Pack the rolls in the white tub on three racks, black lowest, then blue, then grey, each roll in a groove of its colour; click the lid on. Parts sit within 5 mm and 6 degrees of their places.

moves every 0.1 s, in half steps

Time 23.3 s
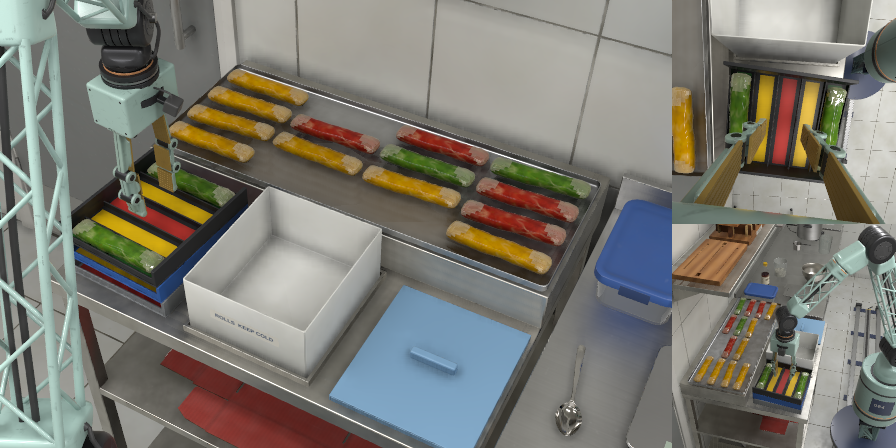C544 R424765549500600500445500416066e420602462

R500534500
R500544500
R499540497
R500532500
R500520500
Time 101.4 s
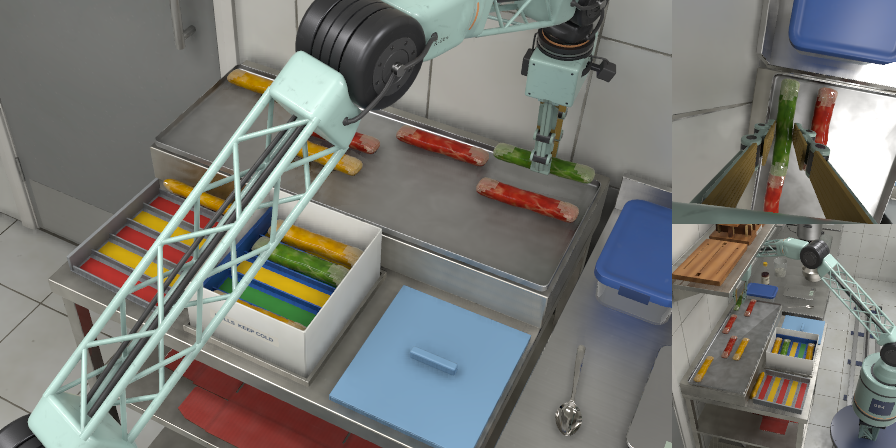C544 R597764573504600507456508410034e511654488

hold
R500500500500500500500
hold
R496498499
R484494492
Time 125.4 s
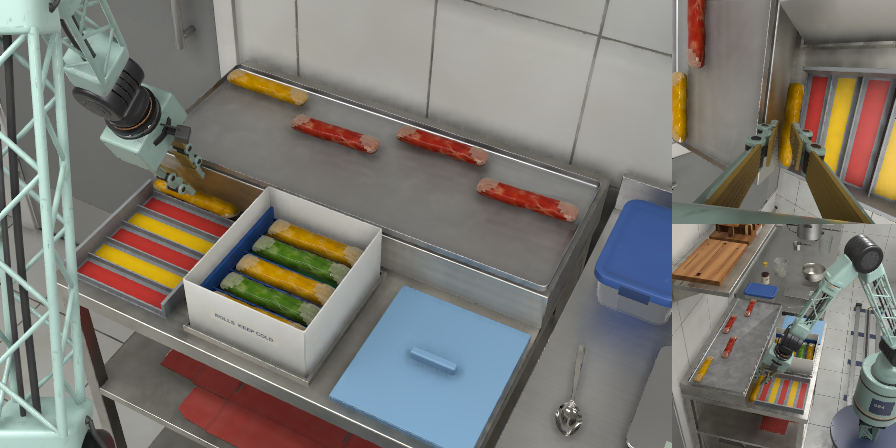C544 R434782577521589539457545421024e417609476

hold
hold
R500502494495500503500
R498504489490500505500
R496506486487500506500
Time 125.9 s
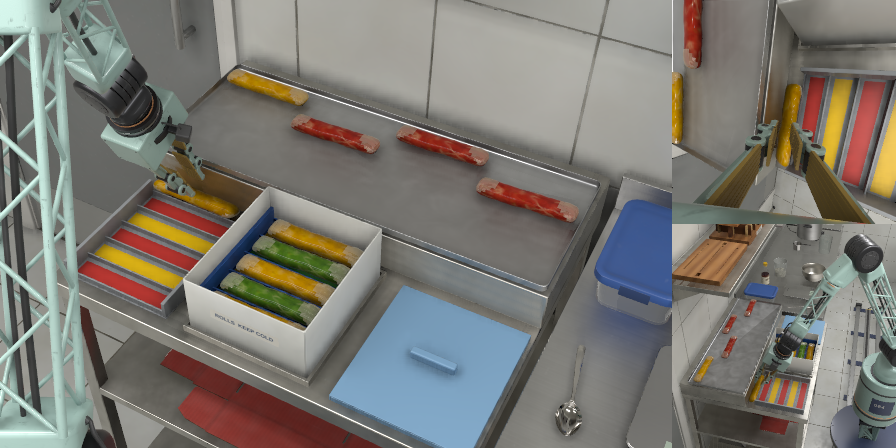C544 R434782576520591537457542420024e417609476

R494508485487500508500
R495508484485500508500
R494508481484500509500
R493510478482500511500
R493512472474500514500
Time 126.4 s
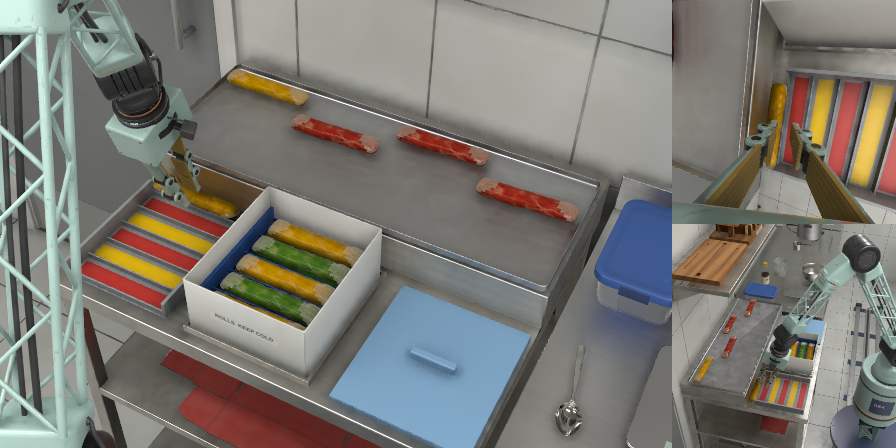C544 R433784571514596525454529416024e420610478

R489512471471500516500
R488512473473500516500
R491512476477500513500
R497512484482500509500
R496518488489498507500
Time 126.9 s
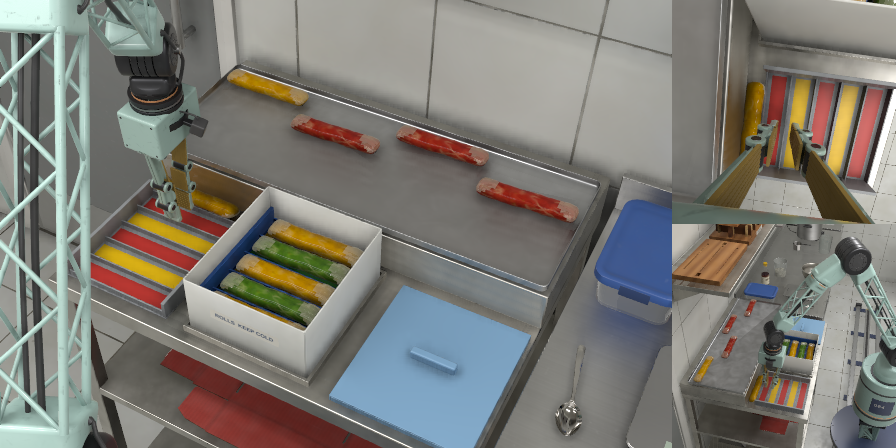C544 R430787564502600502452503412024e423614484

R498528493
R500532494
R499530497
R497522495
R494510487
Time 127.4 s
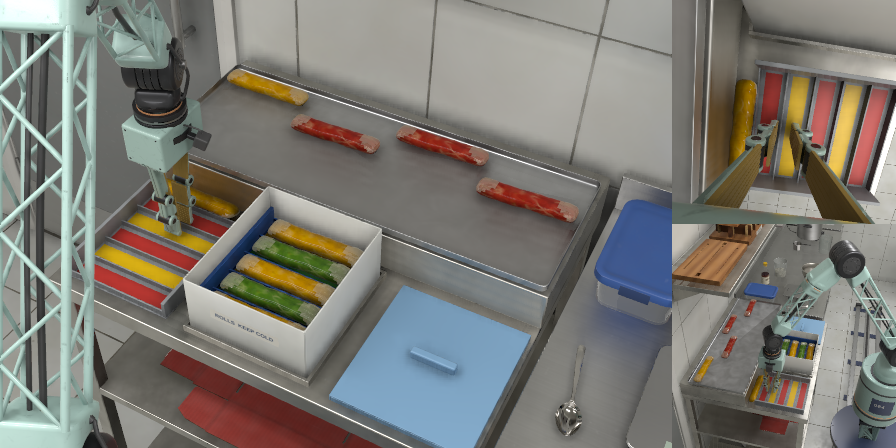C544 R430795562500600500453500412024e424618489

R491500482
R489498482
R492498485
R497492495
R501490503
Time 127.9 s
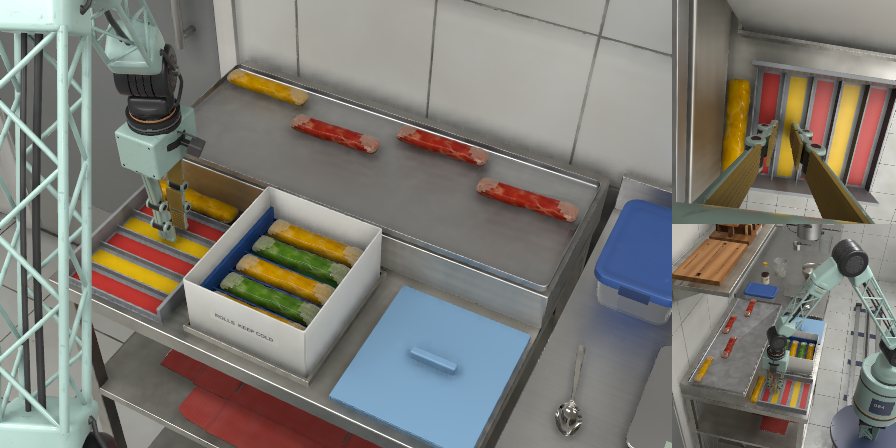C544 R428794559500600501453501412024e423616487

hold
hold
hold
R500480500
R500460500
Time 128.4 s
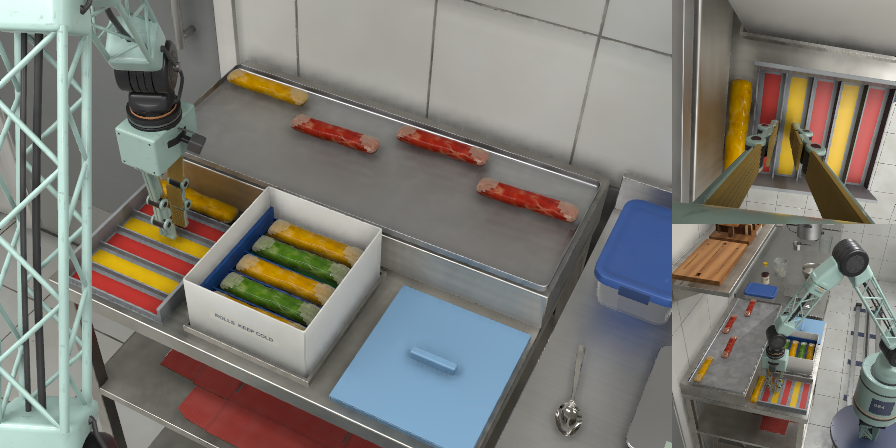C544 R428793559500600500453500412024e423615485

R500436500
R500426500
R499420497
R504422501498500499530
R521424513
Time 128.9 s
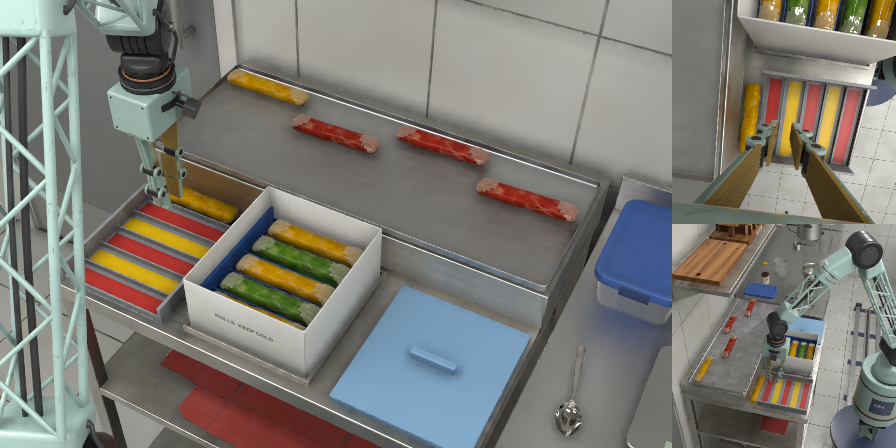C544 R428774559500600501453501412024e422607472

R540432526
R566458541
R584488552
R595504557
R595502557
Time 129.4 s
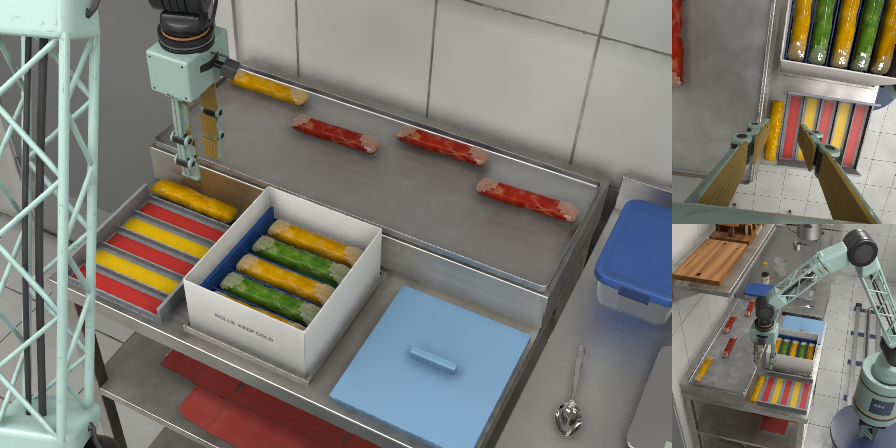C544 R446762570499600499453499412054e430610476

R595502557501502498500
R595506557
R596506558
R595508556
R593508555
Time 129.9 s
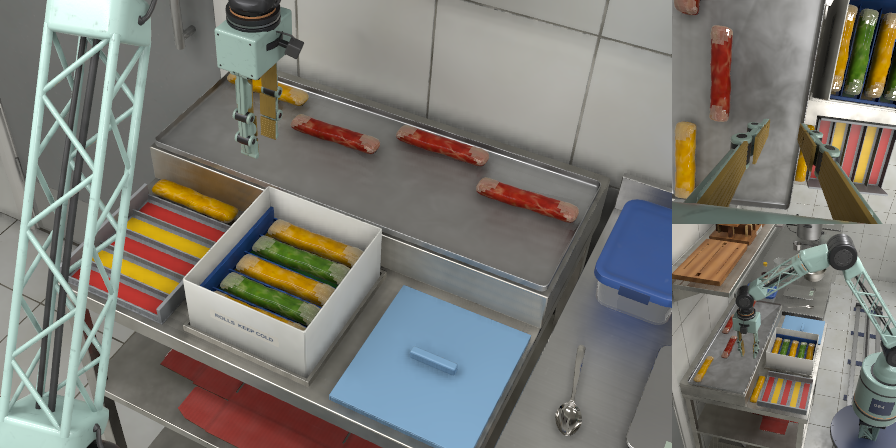C544 R471763585498600498452498412054e444619488

R595510557
R595510557
R593510557
R583508549
R569510540
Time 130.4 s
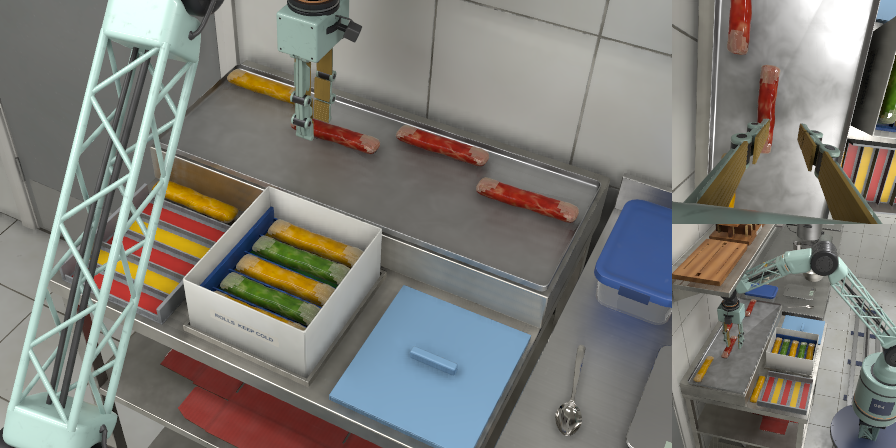C544 R495764600499600498452498412054e457632500

R549506529
R533506520
R516504510
R507502504
hold
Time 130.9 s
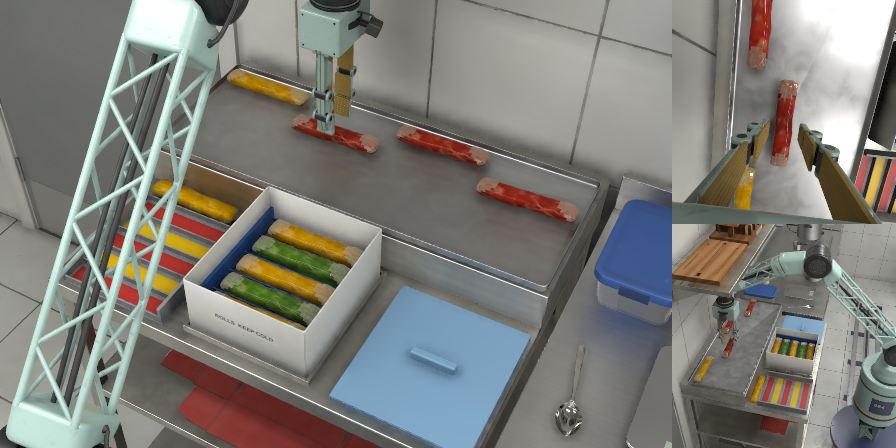C544 R502765605499600499452499412054e461637504

hold
R500520500
R501536498
R502538501
R503524499502498501494
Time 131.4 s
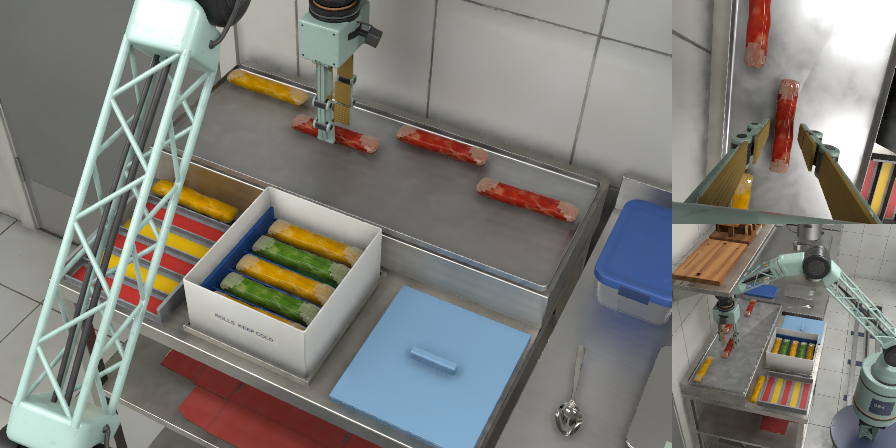C544 R503771605500600499452499412054e462638505

R501514498
R500508500500500500479
hold
R500502500
hold
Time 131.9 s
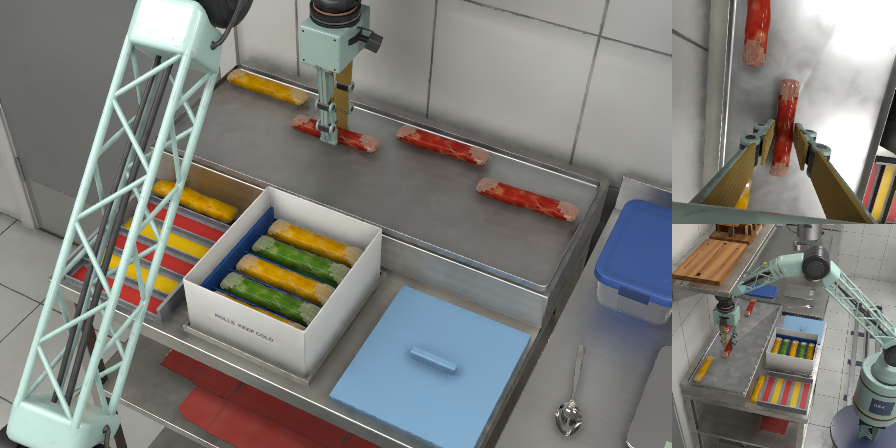C544 R503773604500600500453500412036e462639506

hold
hold
R500494500
R500484500
R500470500
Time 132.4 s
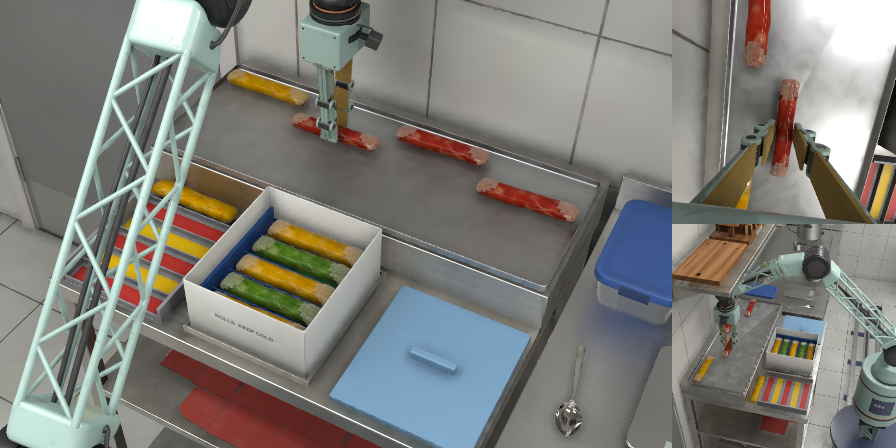C544 R503771604500600500453500412034e462638505

R500464500
R500466500
R500472500
R500484500
hold
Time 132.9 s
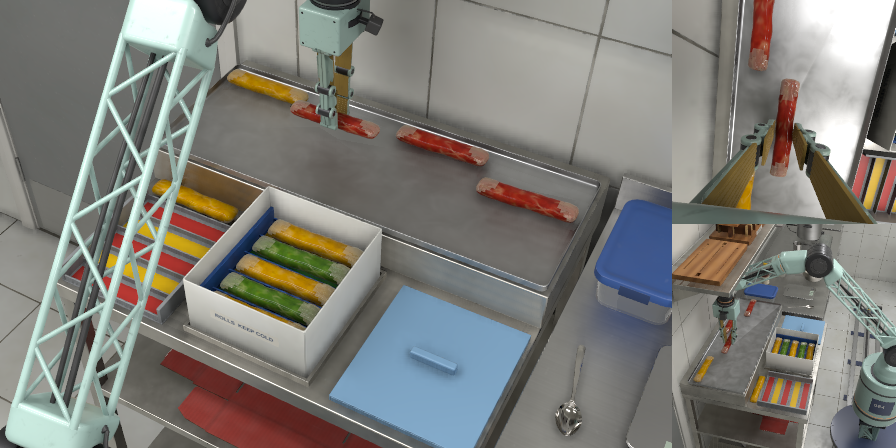C544 R503764604500600500453500412034e461636503

hold
hold
hold
R485494493
R470490483
R448486472
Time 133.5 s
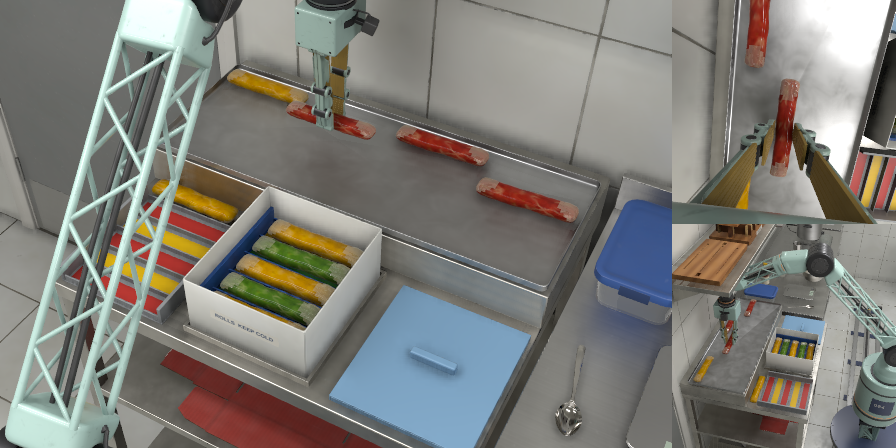C544 R499763603500600500453500412034e459634502

R434490465
R419492458
R412494453
R407492449
R407492449
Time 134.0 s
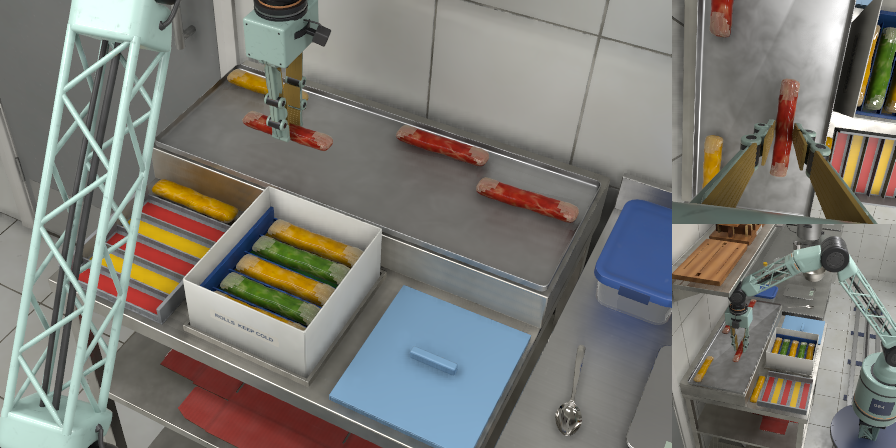C544 R478761591501600501452501412034e446622491

R409494452
R407496451
R407498449
R409502450
R410504453
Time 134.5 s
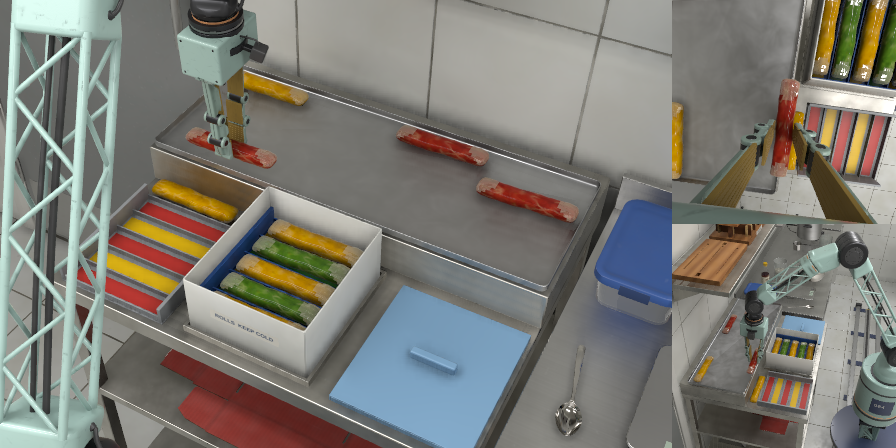C544 R453761578501600501453501412034e433612480

R412504453
R422504457
R436504465
R453502476
R469502485
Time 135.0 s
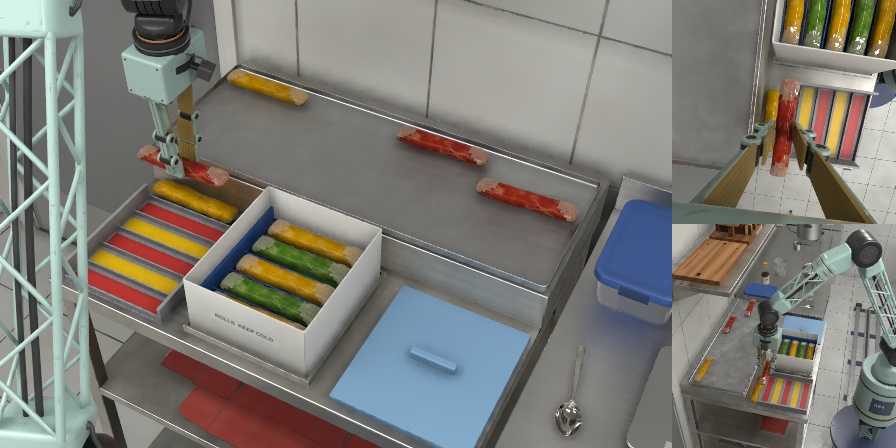C544 R434762567501600501452501412034e424607472

R485500493
hold
hold
hold
R500518500
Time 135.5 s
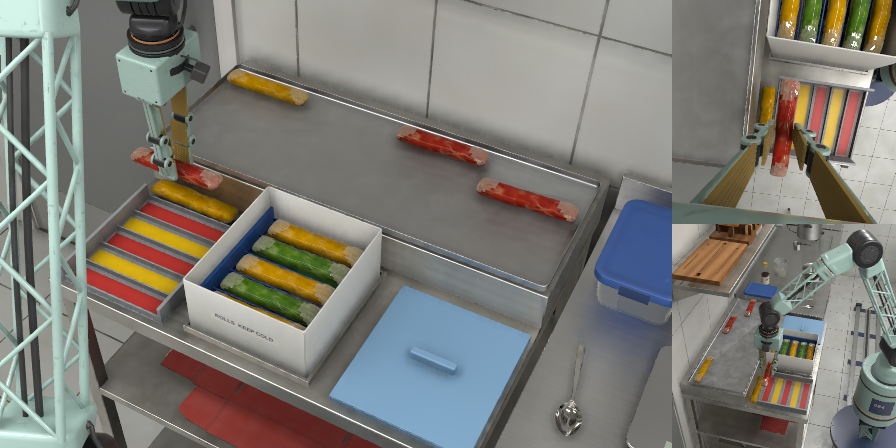C544 R432762566500600500453500412034e424607472

R500536500
R499558502
R500568500
R500578500
R501578498
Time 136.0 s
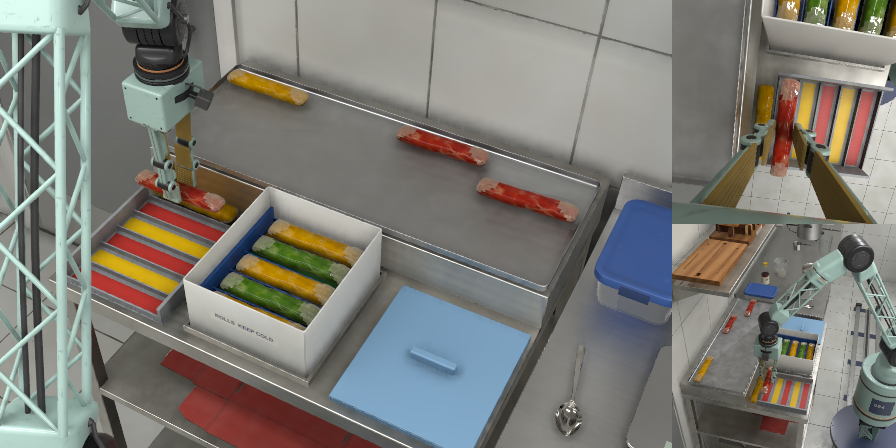C544 R432778567500600499453499412034e425613482

R500566500
R500552500
R500534500
R501526498503500499506
R501514498
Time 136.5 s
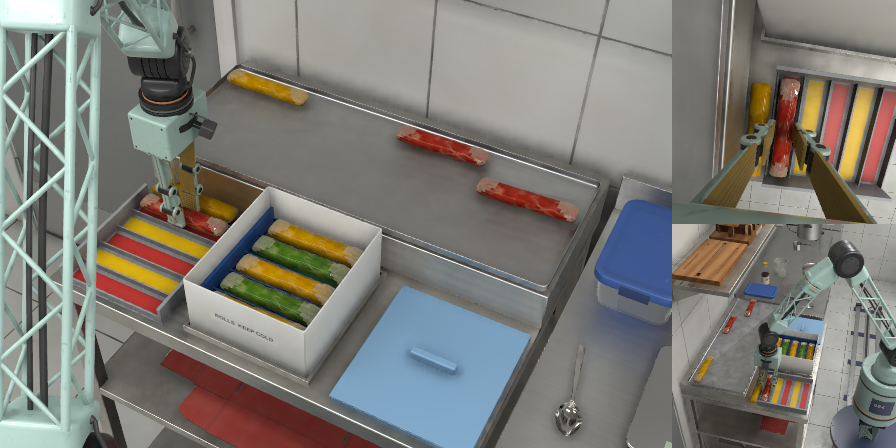C544 R432792567500600500453500412034e425618490

R498504499
hold
hold
hold
R500482500
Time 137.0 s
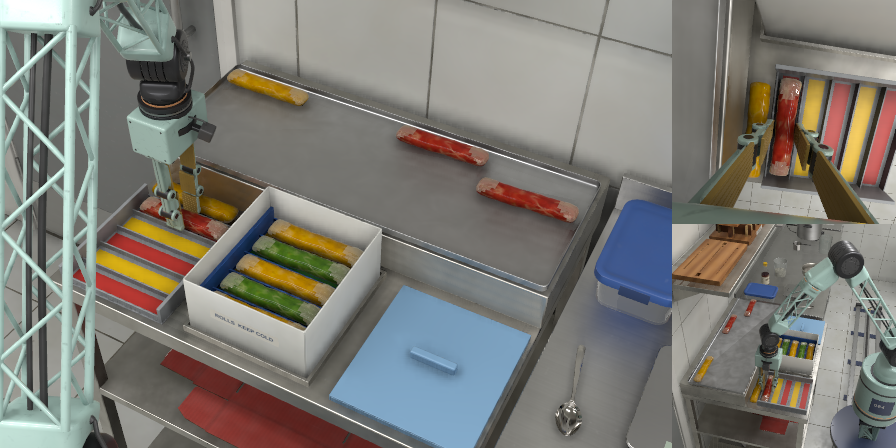C544 R432792566500600500453501412041e425618490

R500460500
R501438498
R500430500
R500424500
R504422501497500501514
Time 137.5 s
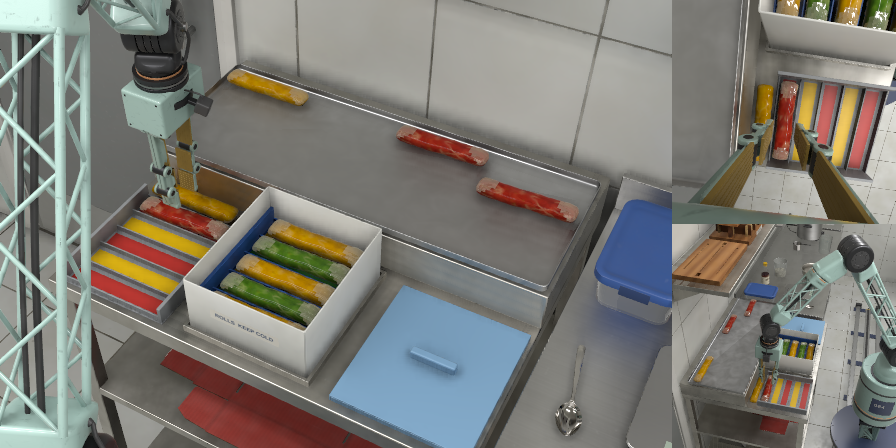C544 R432778566500600501453501412040e424611480

R523424506
R549434512
R578460518
R599488525
R609504528
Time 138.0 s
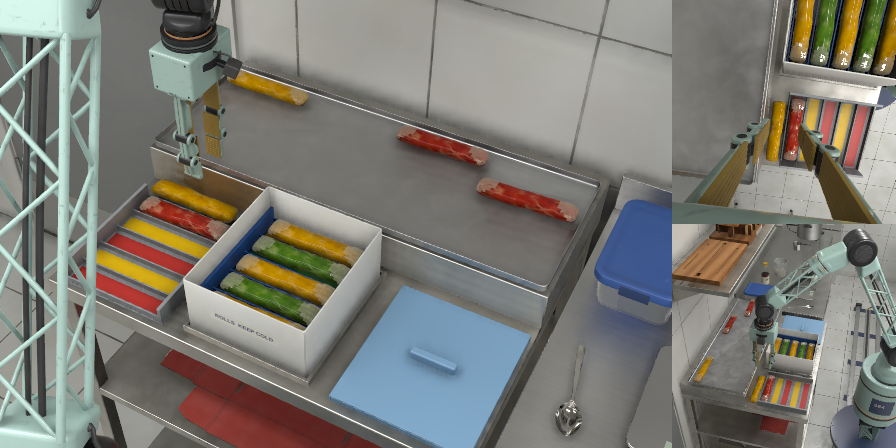C544 R447762570499600500453500412054e431609475

R607504526
R610502525
R609502527
R609504527
R609506527501502496500
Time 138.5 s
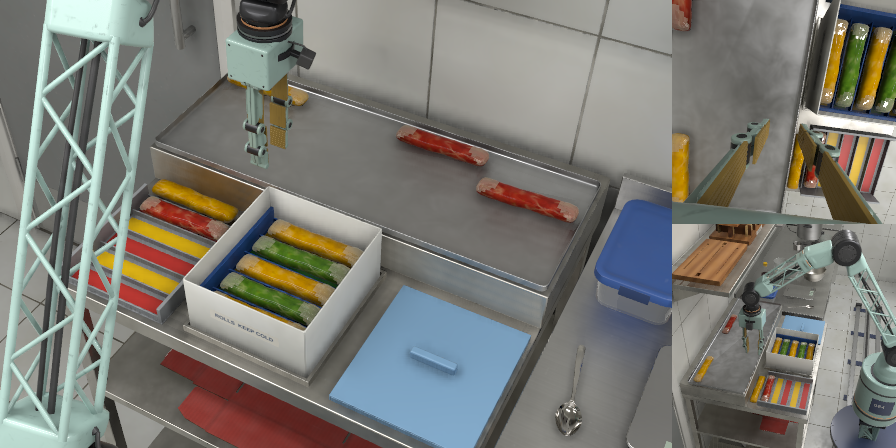C544 R476762577498600499453499412054e446616482

R609506527
R609506527
R611506527
R611508527
R609506527
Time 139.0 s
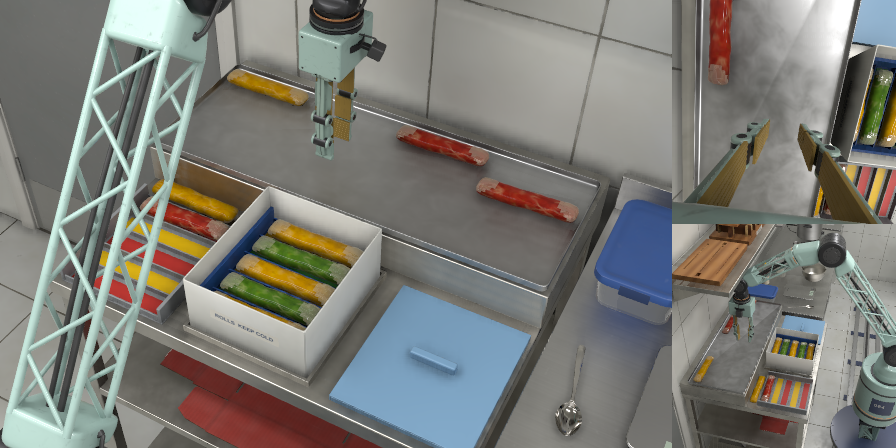C544 R505763584498600499452498412054e461625490

R609506527
R609508527
R607508526501502496500
R609506527
R607506526
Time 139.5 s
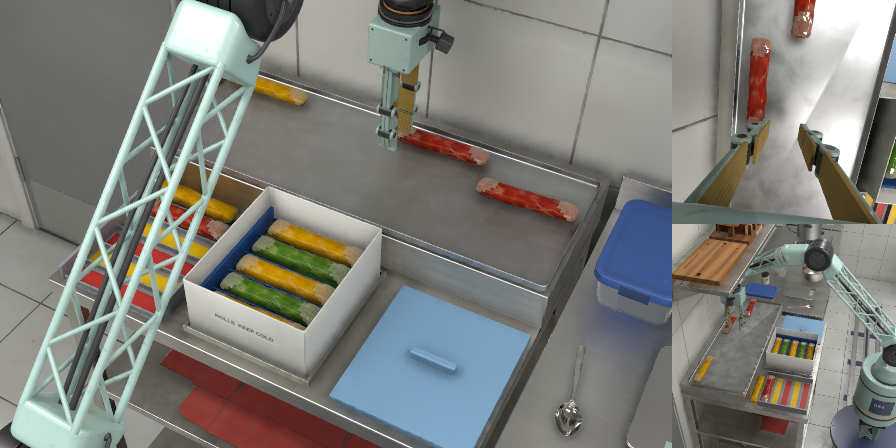C544 R531764591498600499451498413054e478639498

R595510524
R580512519
R557512513
R537512510
R515510505
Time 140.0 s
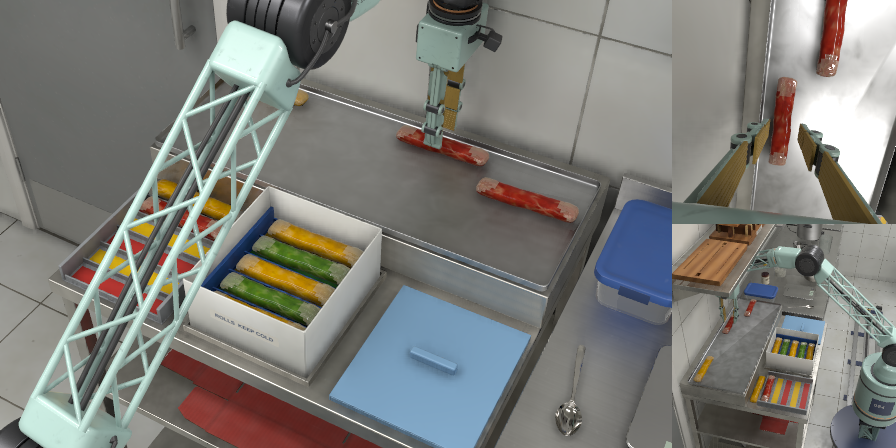C544 R553766596498600499451499413054e490651503

R504504501
hold
hold
R500516500
R503528499
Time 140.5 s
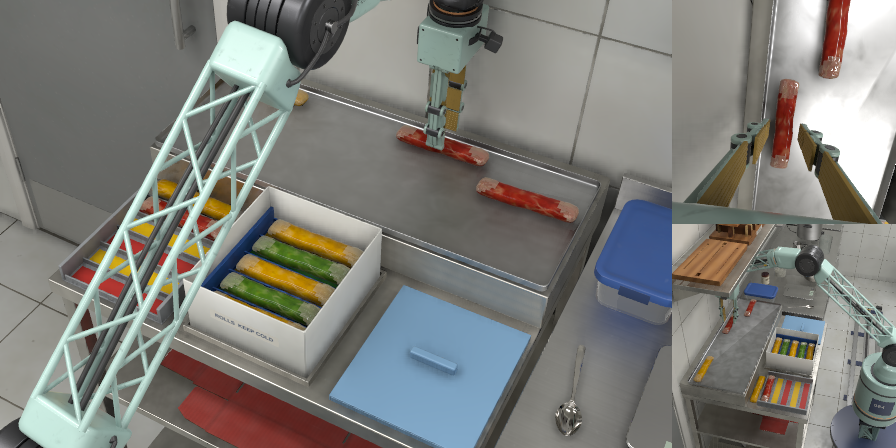C544 R553768596500600500451500413054e489650503

R503530499
R501518498500500500494
R500510500
R500506500501500498479
R500504500
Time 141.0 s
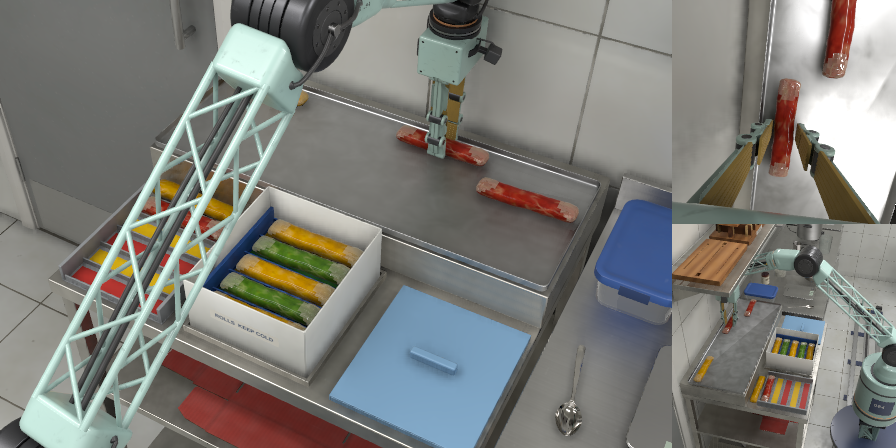C544 R554773596500600500451500413039e490652503

hold
hold
hold
hold
R500494500503500499497
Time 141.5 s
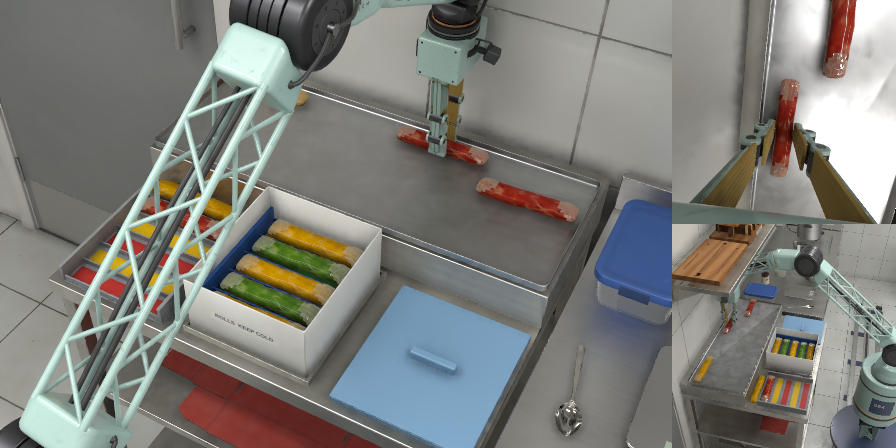C544 R554773596501600500451500413035e490651503

R500484500505500497500
R500470500505500497500
R499464502505498497496
R500464500505500497509
R500470500505500497500
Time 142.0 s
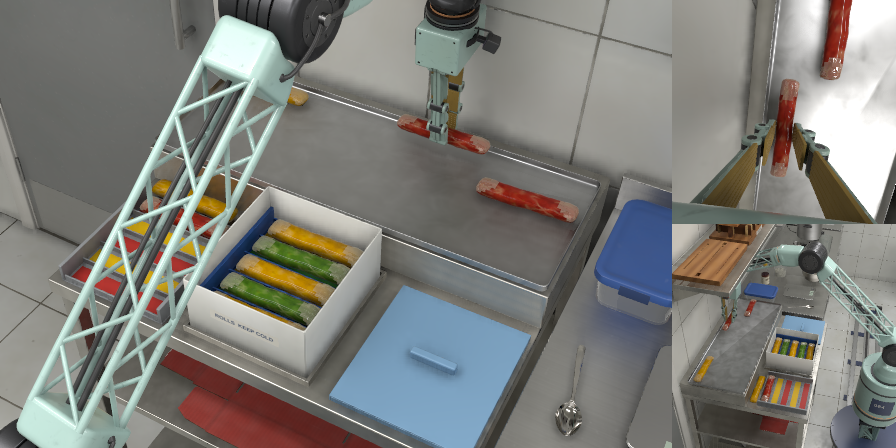C544 R554766596503600504452505413033e487646499

R502484501
R500496500503500499500
R500500500
R500498500500500500500
hold
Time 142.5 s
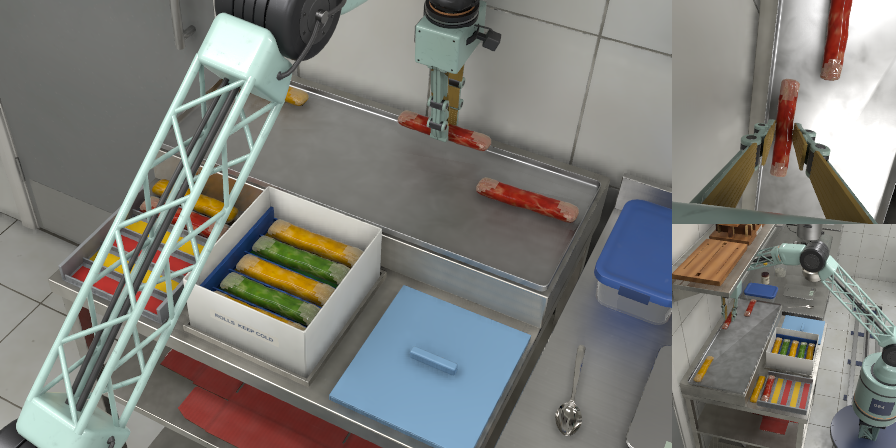C544 R554764596504600506452507413034e487644498

hold
hold
R484494492
R464490481
R441486469
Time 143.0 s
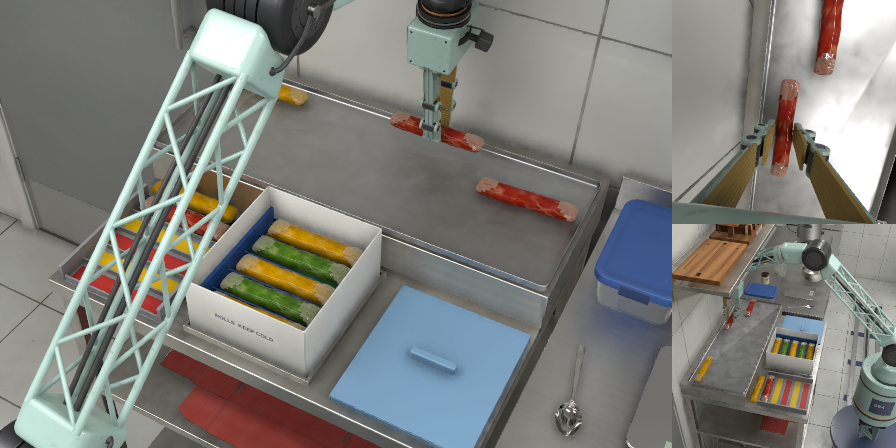C544 R549763593504600506452507413034e484641496

R426490464
R410492455497500501500
R403492450
R399494449
R399492449495498503500
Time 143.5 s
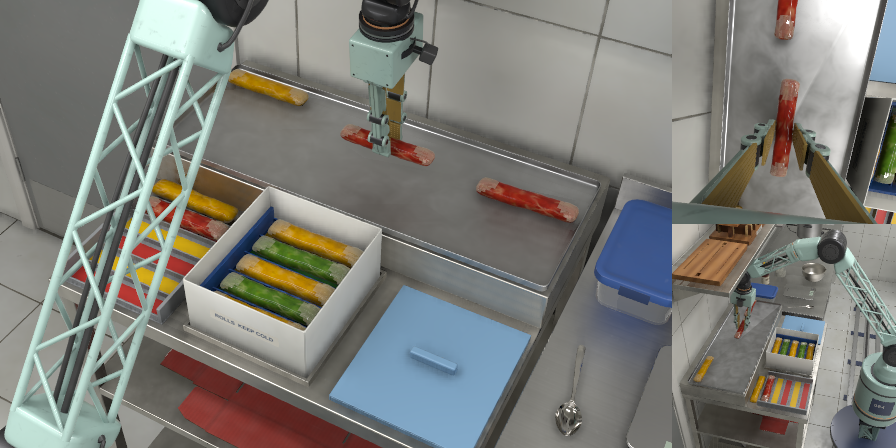C544 R524761581505600507452508413034e469625485

R397494450494498504500
R398494451
R399494449496500505500
R399494449
R398496451494500504500
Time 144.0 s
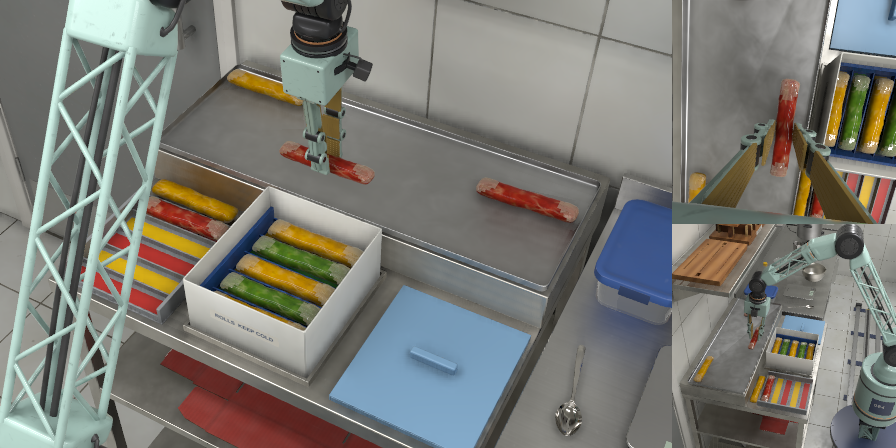C544 R496760567504600506452507412034e453612474

R398498451
R400500451
R399500449496500505500
R398500451496498505500
R398502451
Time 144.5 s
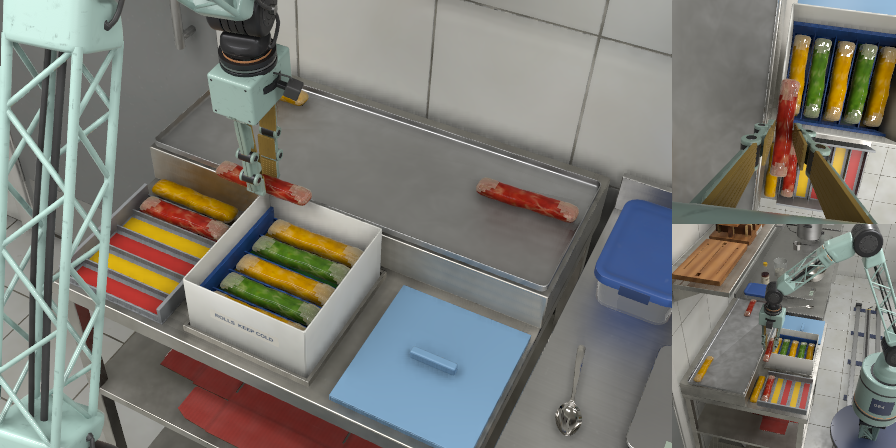C544 R472761555503600504452505412034e439604462

R399500449494500504500
R399502449
R398502451
R398500451496500505500
R398500451
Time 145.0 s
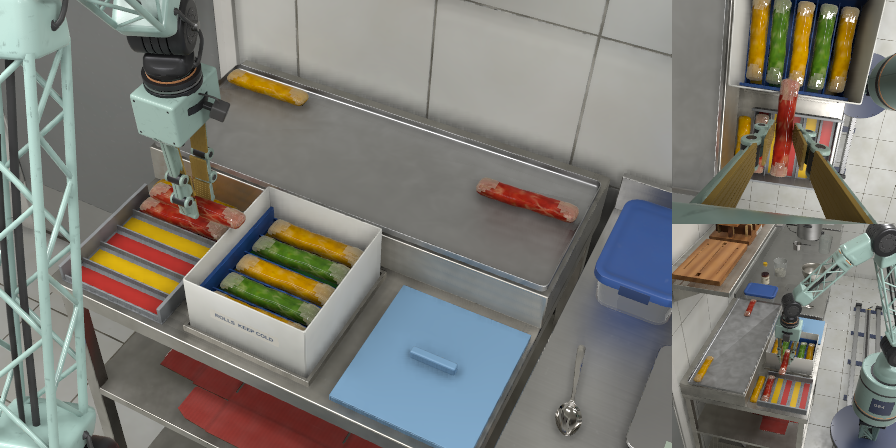C544 R442761540503600503452504412034e427599452

R398502451496498507500
R398502451
R402502454
R411500457496500505500
R424500464
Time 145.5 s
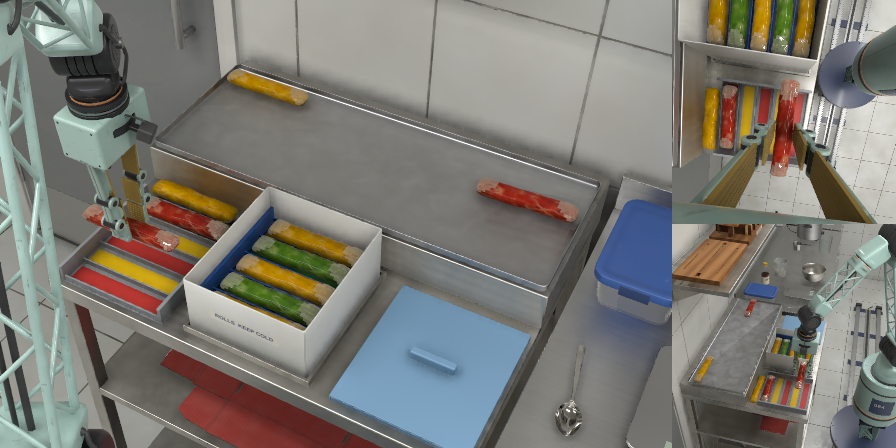C544 R416762527503600502453503412034e417595442

R444500472
R463500483
R483500494
R494498500
hold
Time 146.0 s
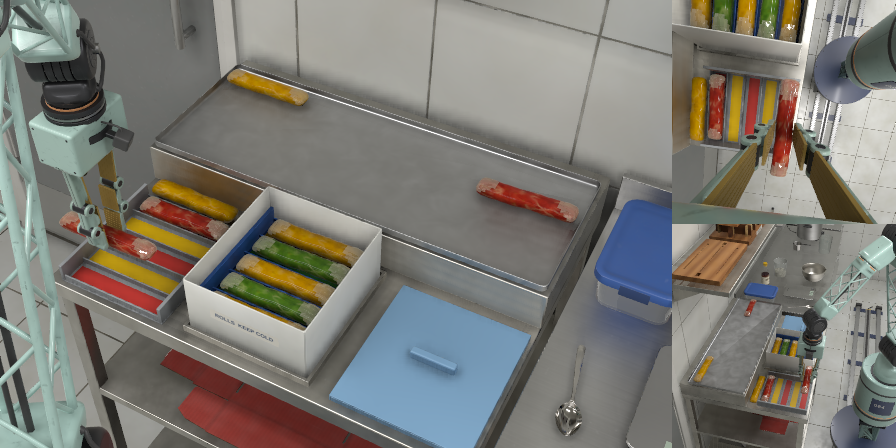C544 R409762523501600500453501412034e414594439

R500498500499500504500
hold
R499500502
R499500502
hold
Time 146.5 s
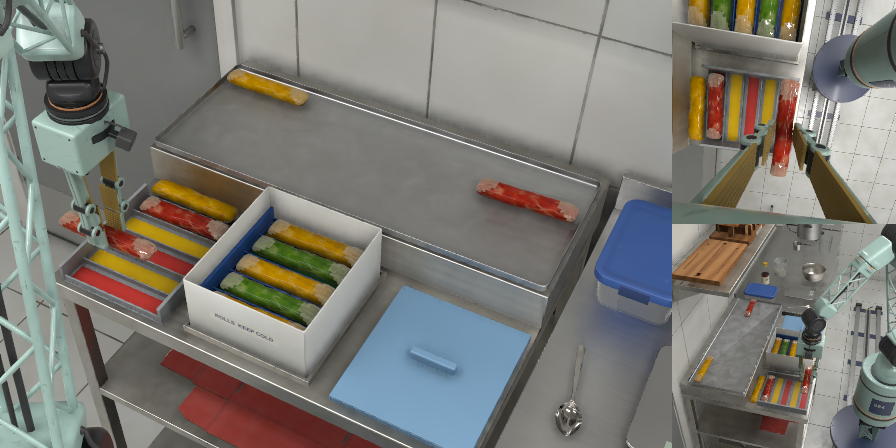C544 R409762524499600500453500412034e415595440

R500508500
R500524500
R500546500
R500562500
R499574502
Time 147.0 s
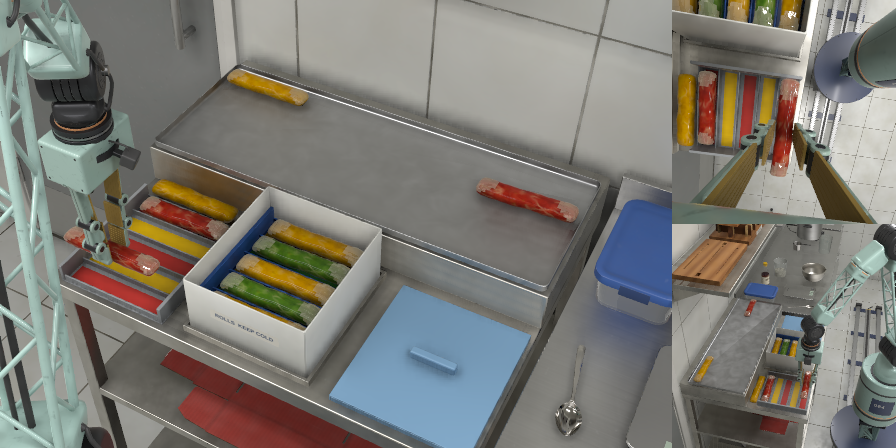C544 R409774524499600500453500412034e414597447

R498580499
R498574499
R500558500
R500542500
R500530500
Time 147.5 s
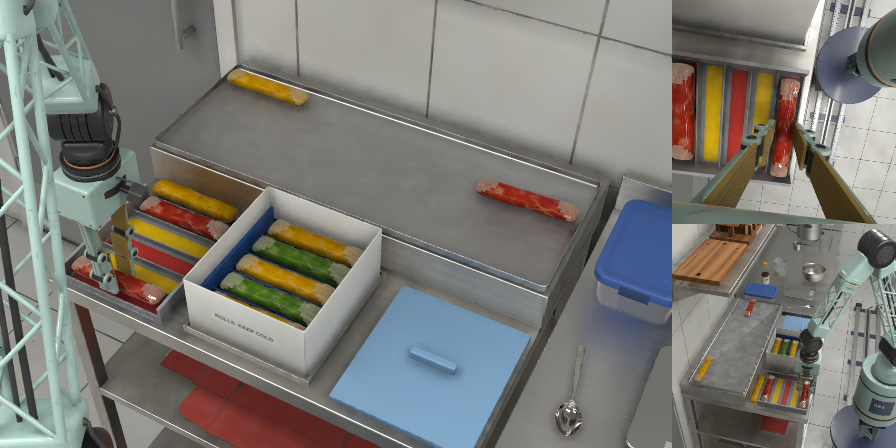C544 R409790524499600500453500412034e413603464

R500520500501500498506
hold
hold
hold
hold
hold
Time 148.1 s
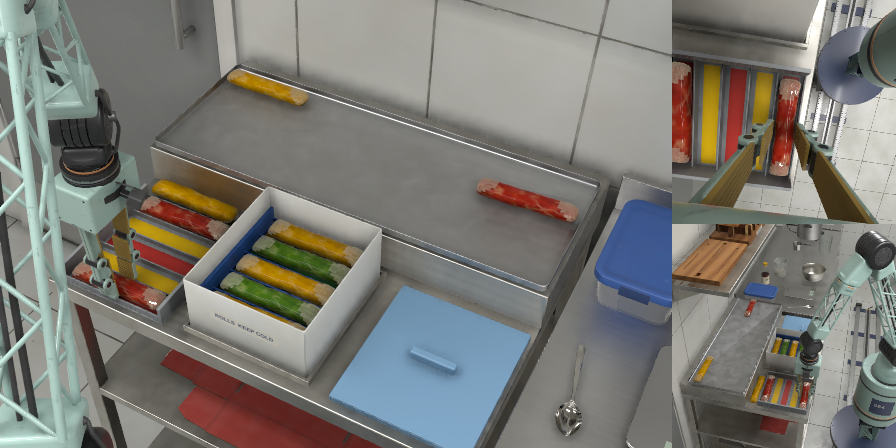C544 R409792524500600500453500412040e413604466

R500480500
R501460503500500500526
R512456521
R524470546
R533486564
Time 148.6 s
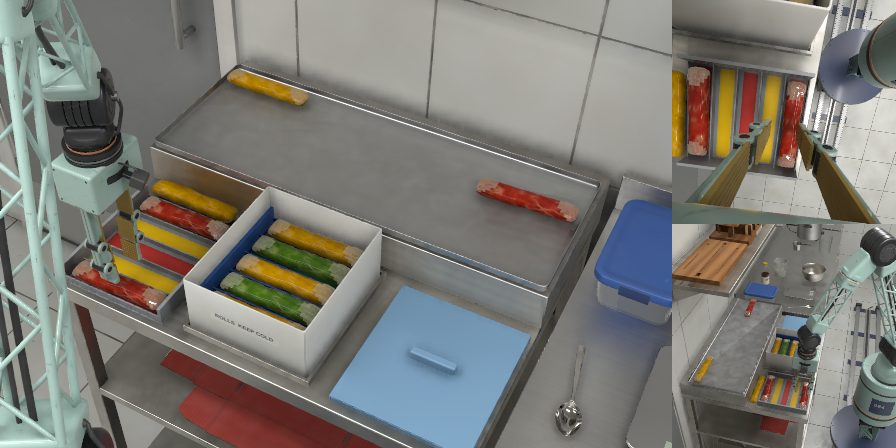C544 R412784528500600500453500412056e414602462

R538498570
R535504565500500500500
R529502552
R521502539
R513502525
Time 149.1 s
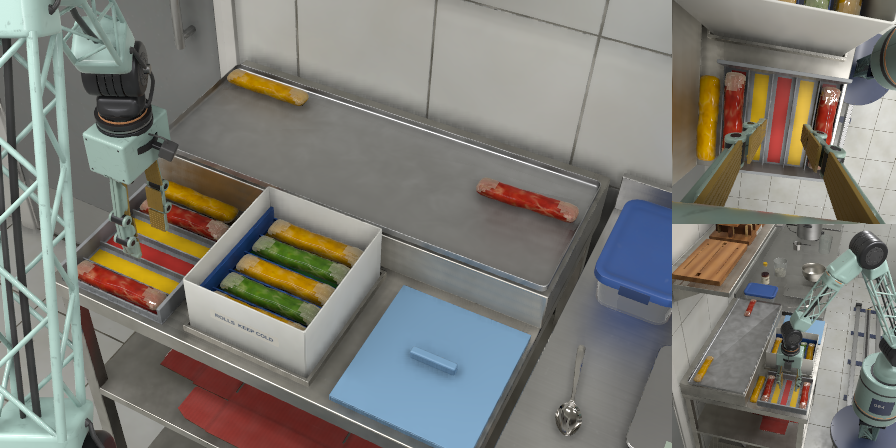C544 R419784543499600499453498412066e419607471

R507502511
hold
hold
hold
R499516502
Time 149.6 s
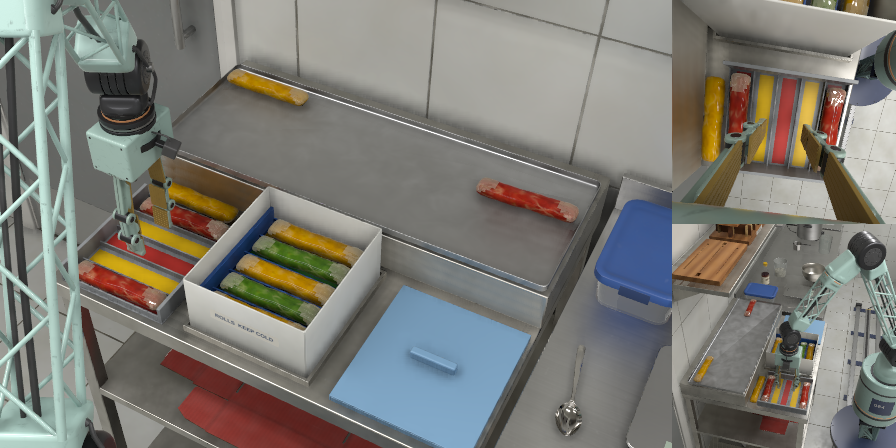C544 R420784545500600500453500412066e419607472

R500534500
R500544500
R501540498
R500530500
R500520500
